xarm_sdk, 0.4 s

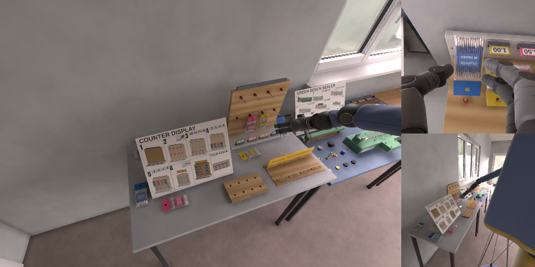R 844 -538 906, 66 17 -73, -25 97 0, 51, tips 0 -37 176, 15 36 178, -15 36 178. Base. Camera 137 -16 1595, 71 -5 -70, -8 -100 -1
arm.set_servo_cartesian([844.1, -537.8, 906.0, 179.8, 43.2, -165.9])
arm.set_gripper_position(282)
arm.move_thumb(0.0, -36.7, 176.2)
arm.move_index(15.2, 36.3, 178.2)
arm.move_middle(-15.2, 36.4, 177.7)
base.move(0.0, 0.0, 0.0)

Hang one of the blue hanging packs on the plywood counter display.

arm.set_servo_cartesian([863.0, -534.7, 910.1, 178.6, 61.1, -166.9])
arm.set_gripper_position(202)
arm.move_thumb(0.0, -30.0, 175.1)
arm.move_index(15.2, 30.0, 177.2)
arm.move_middle(-15.2, 30.3, 176.7)
base.move(0.0, 0.1, 0.0)
